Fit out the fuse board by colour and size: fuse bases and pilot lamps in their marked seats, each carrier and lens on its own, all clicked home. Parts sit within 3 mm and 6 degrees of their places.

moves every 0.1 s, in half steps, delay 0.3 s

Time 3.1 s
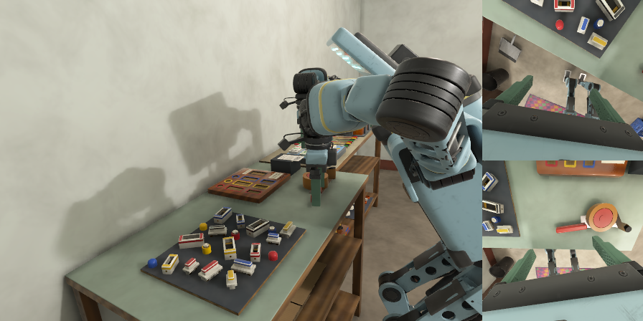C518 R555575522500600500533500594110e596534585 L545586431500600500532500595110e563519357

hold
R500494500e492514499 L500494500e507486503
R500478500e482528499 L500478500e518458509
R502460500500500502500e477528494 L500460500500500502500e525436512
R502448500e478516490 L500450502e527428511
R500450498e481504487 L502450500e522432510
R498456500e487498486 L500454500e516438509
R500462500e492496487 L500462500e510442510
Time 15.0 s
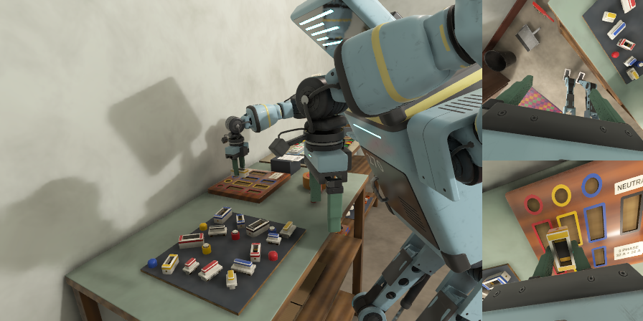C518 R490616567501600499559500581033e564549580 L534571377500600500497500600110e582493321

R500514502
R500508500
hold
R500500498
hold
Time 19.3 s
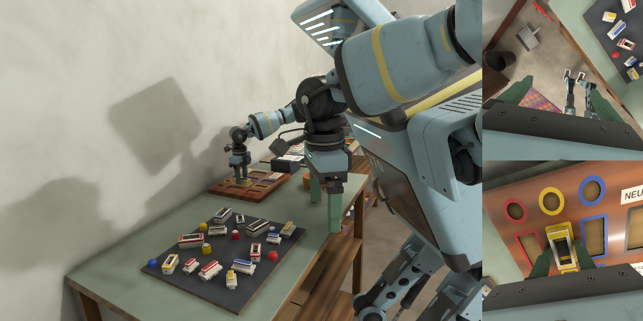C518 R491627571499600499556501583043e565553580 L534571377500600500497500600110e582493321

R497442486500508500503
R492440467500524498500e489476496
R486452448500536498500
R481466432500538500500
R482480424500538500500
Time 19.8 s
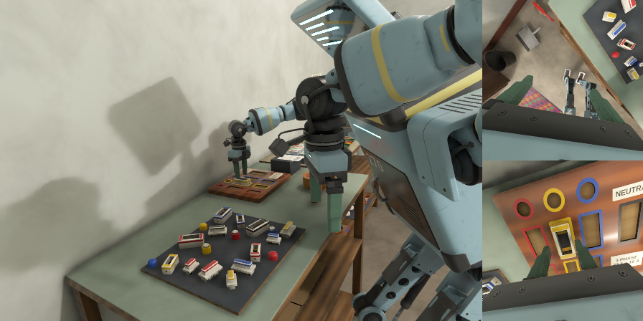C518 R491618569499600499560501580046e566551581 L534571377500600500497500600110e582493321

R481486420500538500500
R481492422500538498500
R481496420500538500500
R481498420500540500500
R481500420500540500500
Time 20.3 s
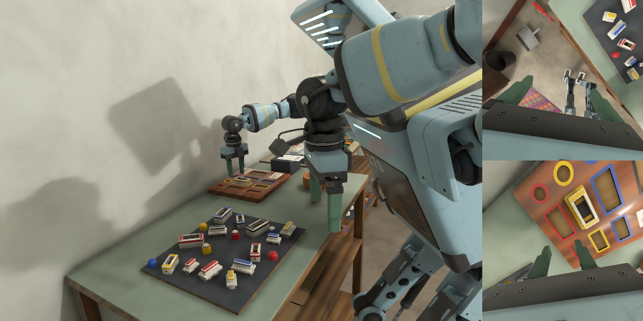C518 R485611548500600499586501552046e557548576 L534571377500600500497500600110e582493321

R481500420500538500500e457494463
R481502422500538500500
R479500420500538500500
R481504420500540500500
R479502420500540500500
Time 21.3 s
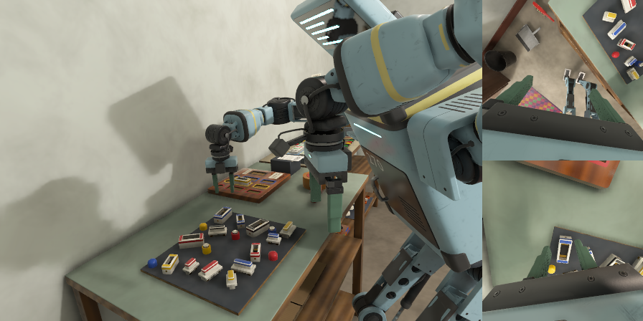C518 R475612507500600500599500486046e536549556 L534571377500600500497500600110e581493321

R499544496500530500500
R500536502
R500522500
hold
R500500500500500500500
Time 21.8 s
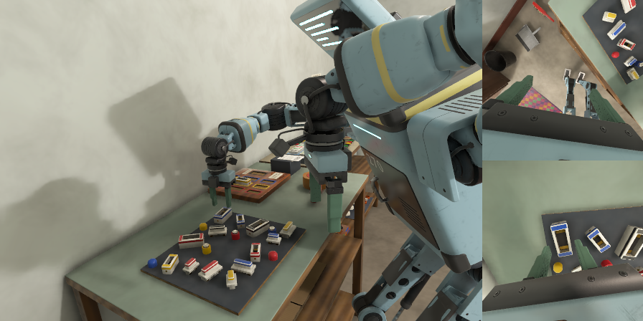C518 R473620498500600500590500456046e530552547 L534571377500600500497500600110e582493321

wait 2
R500500500
R500502500
R500512500500502500500
R500522502
R500528502
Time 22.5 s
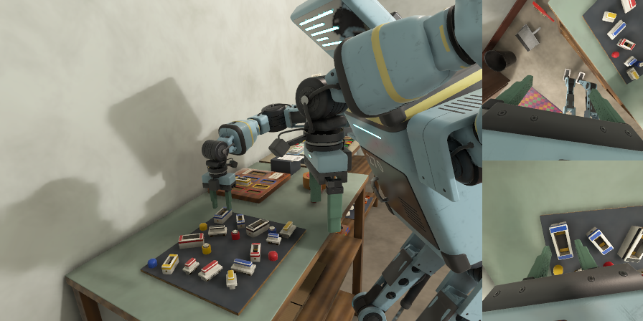C518 R473622498500600500590500456046e530553547 L534571377500600500497500600110e582493321

R500526502
R500520500
R500512500
R500506500
hold
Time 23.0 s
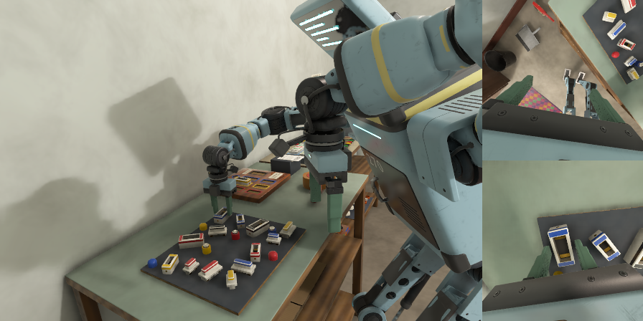C518 R473628498500600500589500455046e530556546 L534571377500600500497500600110e582493321

R500500500500500500460
R500500500500500500460
R500500500500500500460
R500500500500500500490
R500500500500500500490
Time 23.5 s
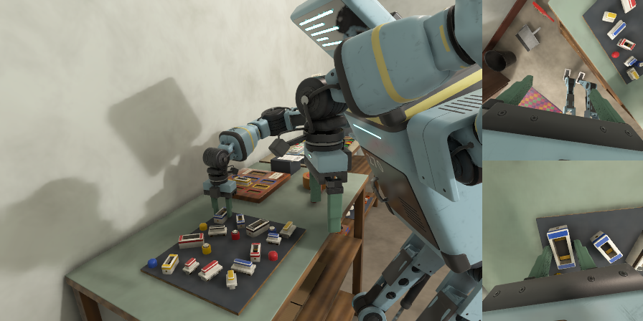C518 R473629498500600500589500455037e530557546 L534571377500600500497500600110e582493321

R500500500500500500490
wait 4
R500474500
R500444502
R502422512
R509422527500498500500
R515438550500484500500
R521458569500470500500e539474556
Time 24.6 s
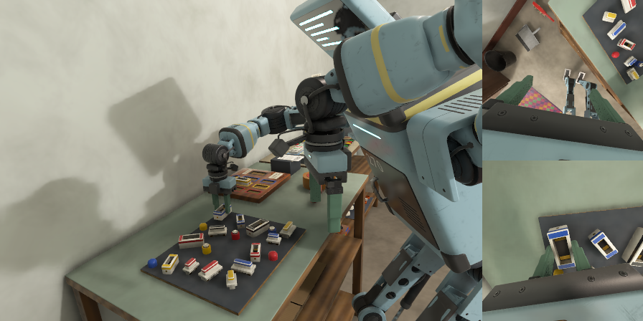C518 R473622498500600500589500455033e531552548 L534571377500600500497500600110e582493321

R525474583498462500500e546482561
R526482585500462500500
R526490587500462500500
R526496587500460500500
R526498587500460500500
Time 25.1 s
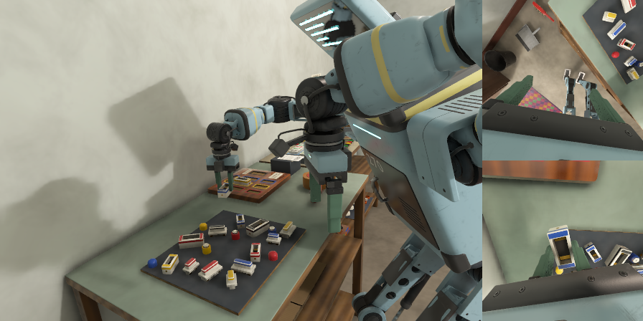C518 R478609515499600499597501476033e541547562 L534571377500600500497500600110e582493321

R527498589500462500500
R526498587500462500500
R526500587502462500500
R526500587502462500500
R526500587500462500500
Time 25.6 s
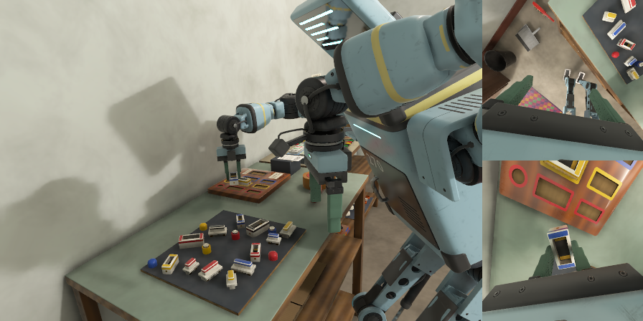C518 R485608536499600499600501508033e552547573 L534571377500600500497500600110e582493321

R527500589500460500500e547496526
R526504587500460500500e545496522
R526508585500462500500e542500519
R528514584500462500500
R525528581500462500500
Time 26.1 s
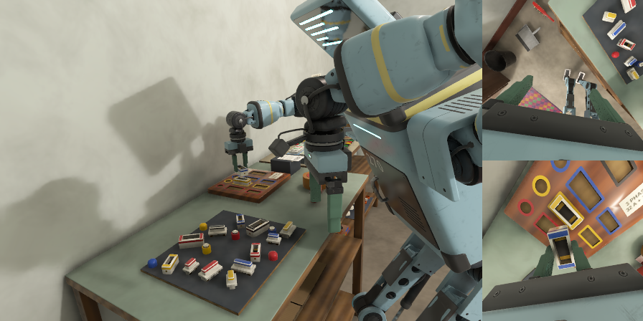C518 R492608559499600499590501543033e566547581 L534571377500600500497500600110e582493321

R521542571500462500500
R515548546502460502500
R508548519502462502500
R501540504500478500500
R500528500500492500500
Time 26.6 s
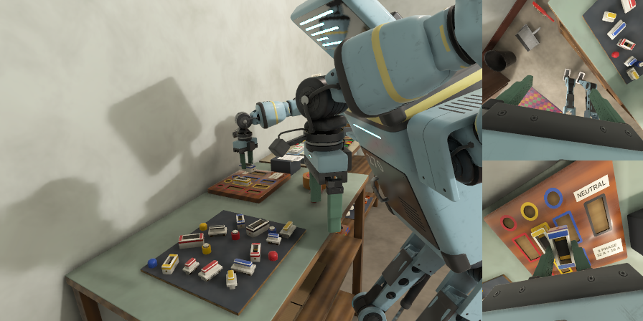C518 R499614581500600499570501571033e575549585 L534571377500600500497500600110e582493321

R500516498
R500508500
hold
R500500500
hold
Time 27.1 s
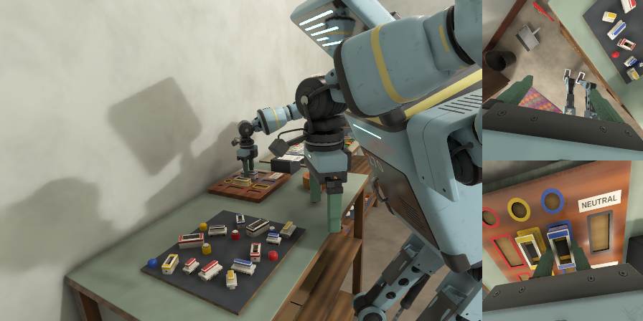C518 R500624583499600499556501583033e575551585 L534571377500600500497500600110e582493321

hold
R500500500
R500502500
R500508500
R500514500
hold
R500504500
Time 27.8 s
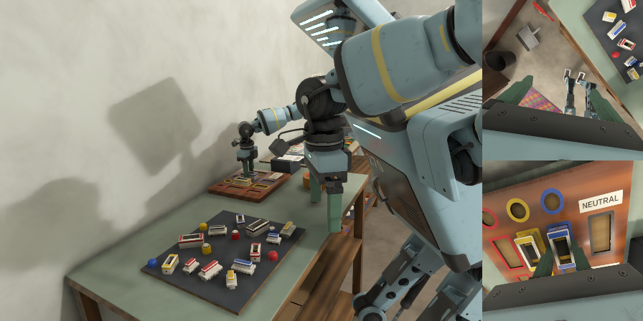C518 R500625583499600499556501583033e575552584 L534571377500600500497500600110e582493321

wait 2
R500512500
R500524500
R500532500
R500536498
hold
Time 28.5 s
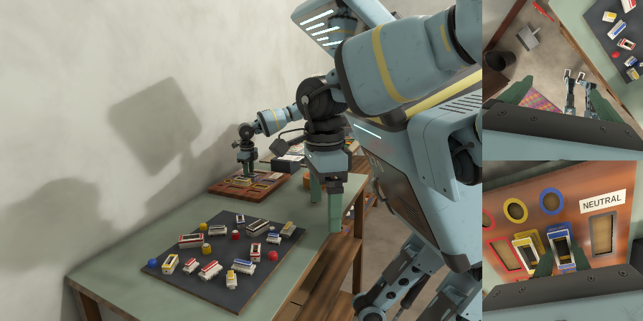C518 R500627583499600500556501583033e574552584 L534571377500600500497500600110e582493321

R500534500
R500518500
R500502500
R500496498
R500494498
hold
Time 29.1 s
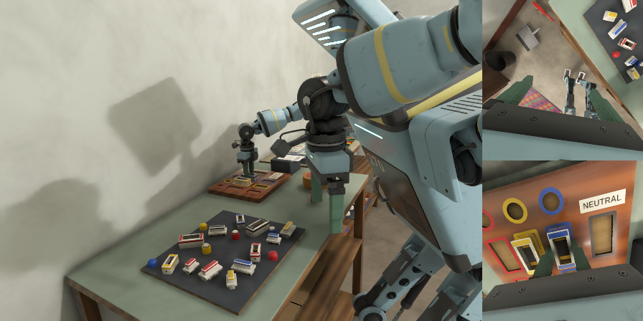C518 R500627583499600500556500583033e574552584 L534571377500600500497500600110e581493321

hold
R500494498498500500510
hold
hold
hold
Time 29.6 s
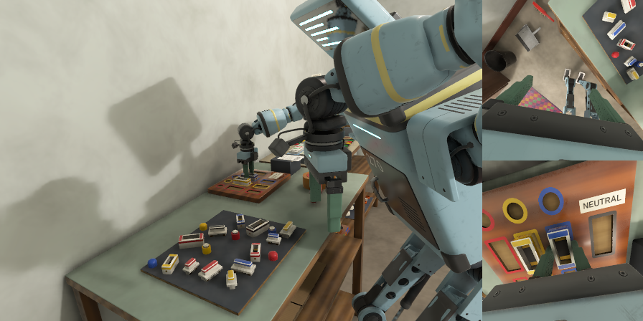C518 R500627583499600500556500583037e575552584 L534571377500600500497500600110e582493321

R500498502
R500474500
R501448492500498500500
R501440463500492500500
R503448430500484498500e498482500
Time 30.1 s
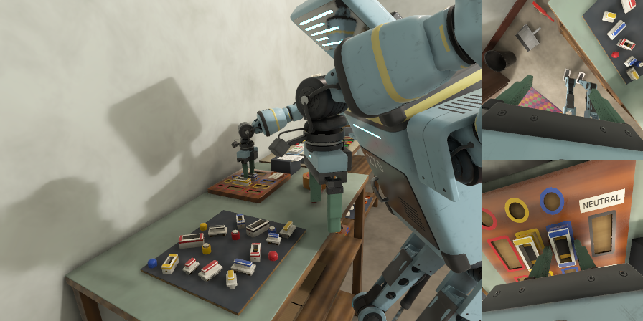C518 R500625583499600499556501583043e575552584 L534571377500600500497500600110e582493321

R503462408500474498500
R503476396500468500500
R504490391500466500500
R506496391500464498500
R506498391500464498500
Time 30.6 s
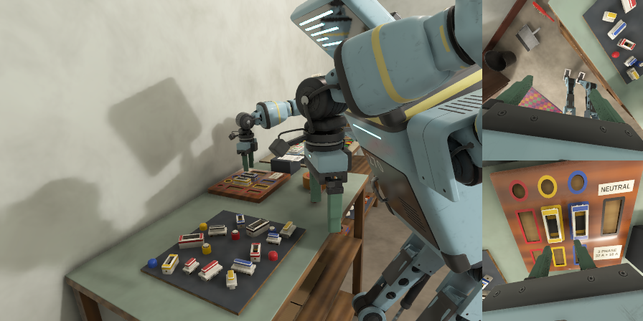C518 R500612565499600500541501591043e574548584 L534571377500600500497500600110e582493321

R504500389500464500500
R504500391500464500500e451496475
R504500391498464500500e446492469
R504500391498466500500e443494466
R506502389500466498500e435500457
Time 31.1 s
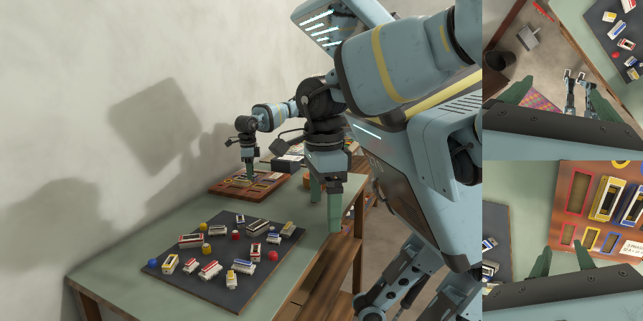C518 R501611535500600500508500600043e563548580 L534571377500600500497500600110e582493321

R504500391500464500500e436500453
R504500391498464500500e435500445
R504502391498464500500e436500441
R504500389500464500500
R504500391500464500500
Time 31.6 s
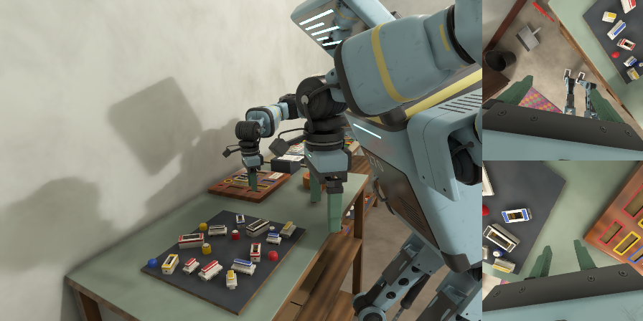C518 R502611509500600500479500598043e550547571 L534571377500600500497500600110e582493321

R505504393500466498500
R504510400500466500500
R504516412498466500500
R502532447498470500500e478512457
R501546482500480500500
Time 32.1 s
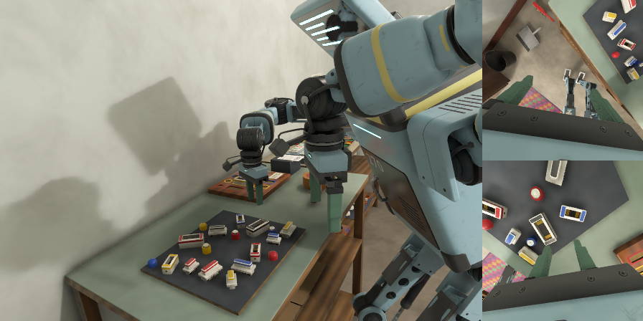C518 R503612477500600500446500584043e530549548 L534571377500600500497500600110e582493321

R500542500500490500500
R500530502
R498514502
hold
hold
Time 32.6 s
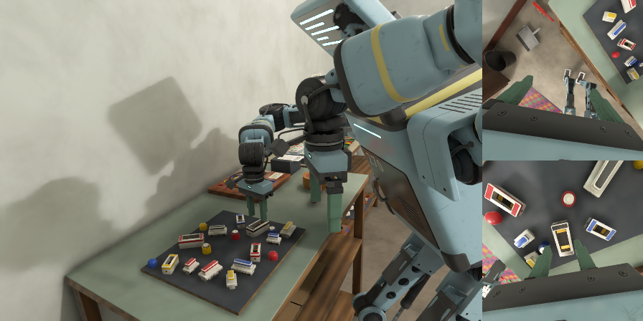C518 R503621470501600500433500574043e527552542 L534571377500600500497500600110e581493321

R498510500
R496520501
R496526501
R498526500
R500526500
R500524500
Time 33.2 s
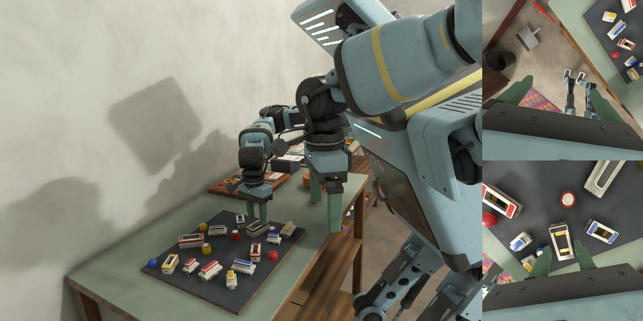C518 R503624471501600500433500574043e527554541 L534571377500600500497500600110e581493321

R500518500
R500510500
R500506500
hold
hold
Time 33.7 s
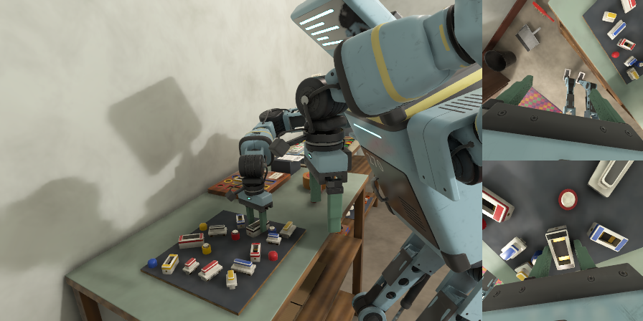C518 R502630471501600500433500574043e527558541 L534571377500600500497500600110e581493321

R500498500500500500460
R500498500500500500460
R500500500500500500462
hold
hold
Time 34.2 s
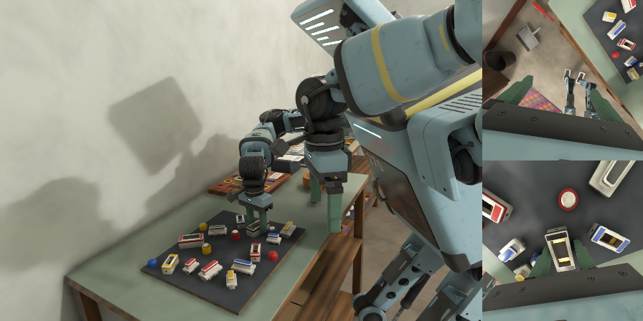C518 R502631471501600500433500574034e527558541 L534571377500600500497500600110e581493321

hold
R500474500
R500444502
R501422516
R503418536
R502434565500506500500
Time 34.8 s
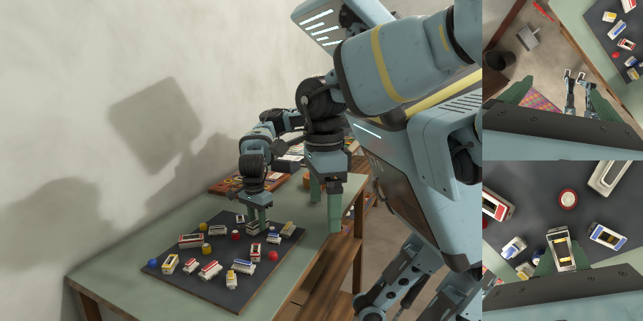C518 R502625471500600500433500574033e527555542 L534571377500600500497500600110e581493321

R504456589500514500500e547470577
R505476605500522500500e555480579
R506484607500528500500e564490580
R506494609500532500500e569498575
R506496607500534500500e569498565
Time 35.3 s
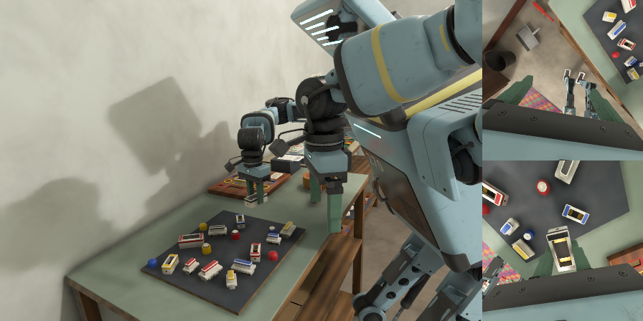C518 R503611486500600500438500579033e534548554 L534571377500600500497500600110e581493321

R506500609502534498500
R506500609500532500500
R506498609500532500500
R506498609500532500500
R506500607502532500500
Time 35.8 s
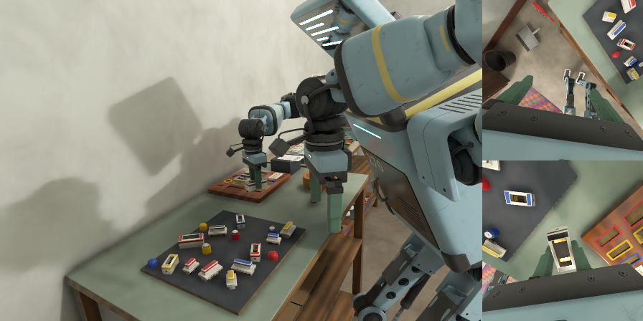C518 R505610515501600499464501593033e552547573 L534571377500600500497500600110e582493321

R504500607502532500500
R504498607500532500500
R506498609500532500500
R506500609502532500500
R506500609502532500500
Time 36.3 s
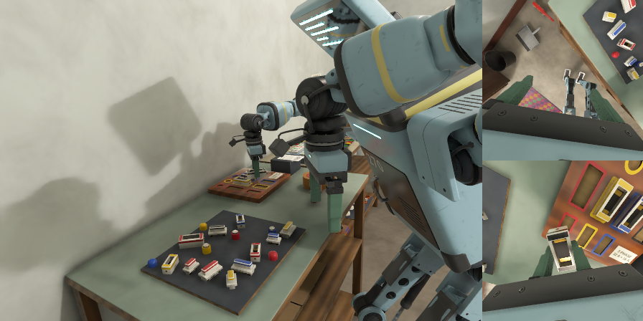C518 R507610545500600499493501600033e571548583 L534571377500600500497500600110e582493321

R506502609500532500500
R506504607500532500500
R505508605500532500500
R505514605502534500500
R503528595502532500500
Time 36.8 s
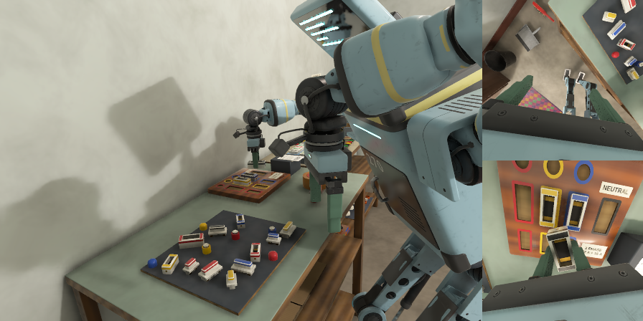C518 R509610574500600499523501597033e584549587 L534571377500600500497500600110e582493321

R504540579502530500500
R503550548500526500500
R502550520500518500500e490500500
R499540504500510502500
R498524500
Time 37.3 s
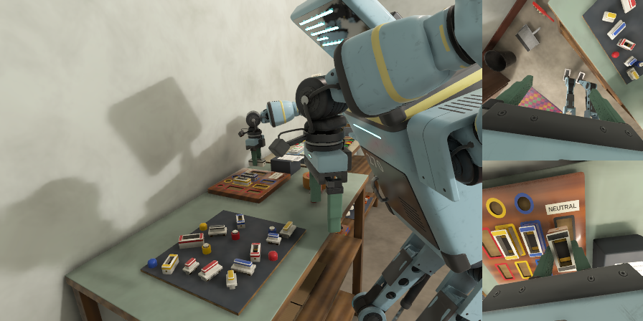C518 R511617599501600499551501586033e586550587 L534571377500600500497500600110e582493321

R502516498
R500508498
R500504498
hold
R500500500
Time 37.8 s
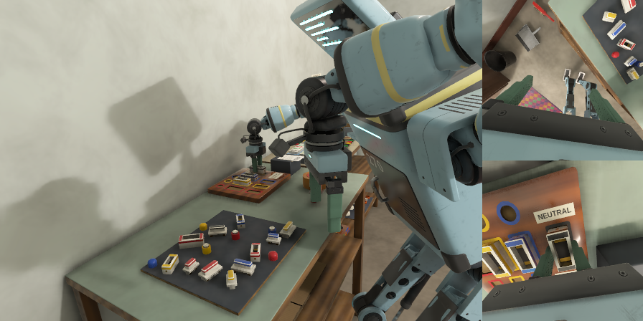C518 R511626600500600499556501583033e584550587 L534571377500600500497500600110e582493321

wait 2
R500500500502500498500
R502502500504500497500
R502508500504500497500
R500512500
R500510500
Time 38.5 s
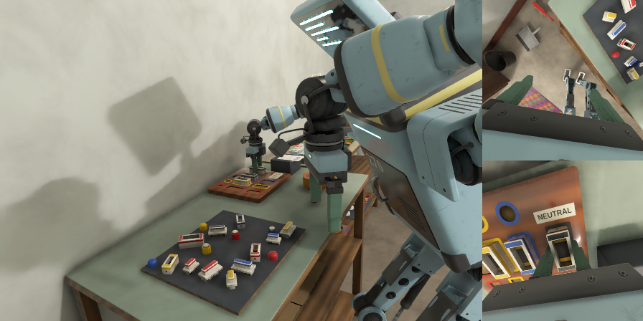C518 R511626600501600499556500583033e583551587 L534571377500600500497500600110e582493321

hold
hold
R500512500
R500524500
R500532500
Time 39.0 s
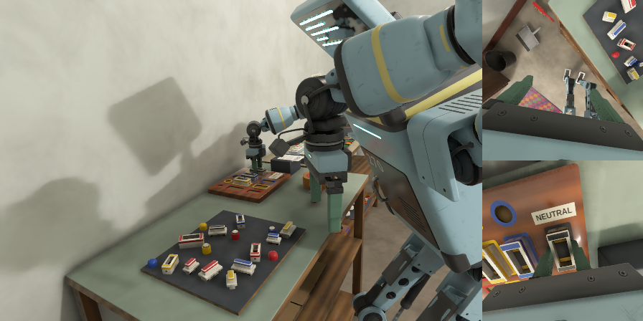C518 R511628600501600501556499583033e583551587 L534571377500600500497500600110e582493321

R500536500
R500538500
R500536500
R500520500
R500504500
R500498500
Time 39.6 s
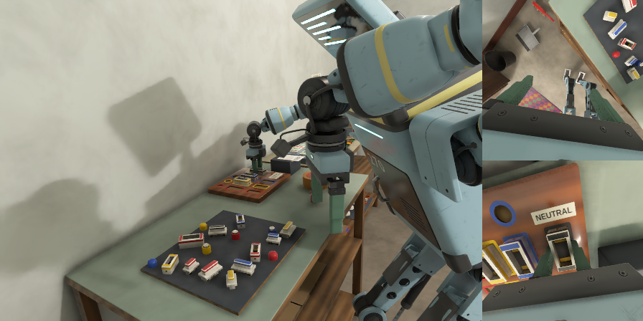C518 R511628600501600501556499583033e582551587 L534571377500600500497500600110e581493321

R500494500
hold
hold
R498494500500500498510
hold
hold
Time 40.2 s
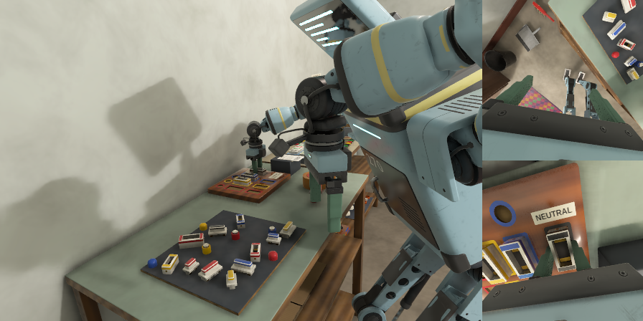C518 R511628600501600501556499583033e583551587 L534571377500600500497500600110e582493321

R502502500
R502488500
R500460500
R497440484500502502494
R492434457500506500500
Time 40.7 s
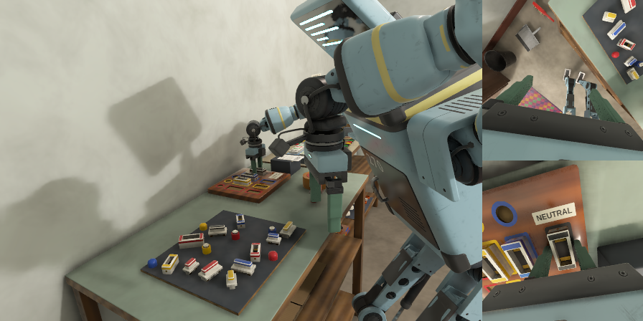C518 R511627600502600500556499583043e582551587 L534571377500600500497500600110e582493321

R487444429500512500500
R484462412500518500500
R482480402500520500500
R481490398500522500500
R481496396500522498500e464494490
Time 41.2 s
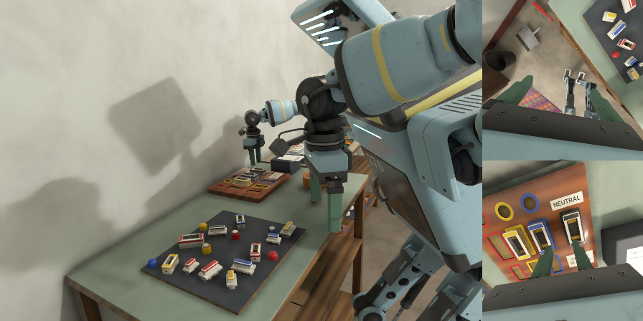C518 R508612586501600501563499578037e584549587 L534571377500600500497500600110e582493321

R481500400498522498500e459492487
R481500400498522500500
R483502397500522500500
R481500398500522500500
R481500398500522500500
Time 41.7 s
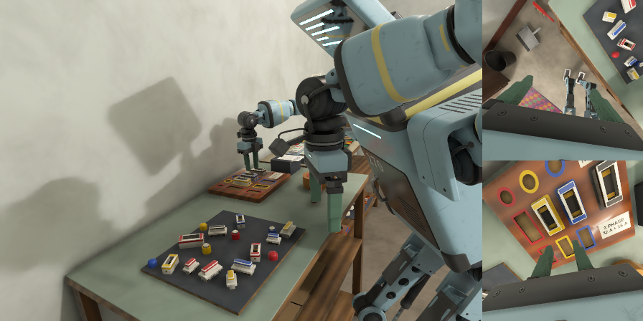C518 R503611559501600500577499563037e574548584 L534571377500600500497500600110e581493321

R481500398498522500500e442494470
R481500398498522500500
R481500398500522500500
R481500400500522500500
R481500400500522502500
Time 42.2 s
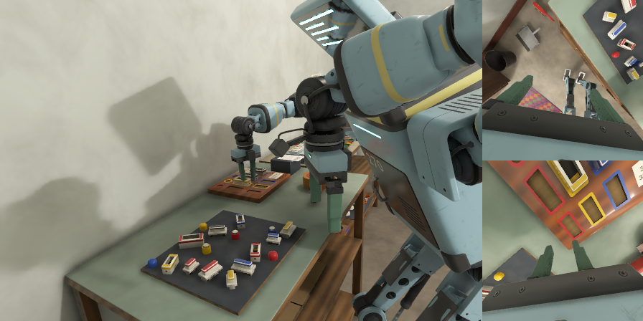C518 R498611534501600500588499548037e562548579 L534571377500600500497500600110e581493321

R481502400500522502500e439496446
R481502398498522500500e438496438
R481502398498522500500e441500434
R482506402500522500500e444504431
R483510406500520500500
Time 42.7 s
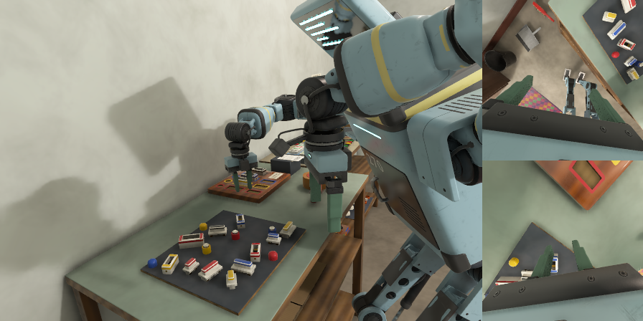C518 R492611505500600500596500527037e541547562 L534571377500600500497500600110e582493321

R487524429500518500500
R494538467498514502500
R499546496498510502500
R500536502
R500520500
